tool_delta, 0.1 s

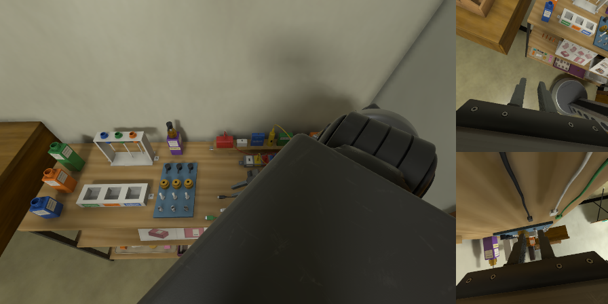R 28 757 368, -86 51 -5, 6 0 -100, 25. L -657 456 -200, -9 87 49, 98 0 19, 25. Base. Head -48 53. Camera 814, 0 80 60, 100 0 0

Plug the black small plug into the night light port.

R505500505500500500500 L500500500 B500500500 E500500
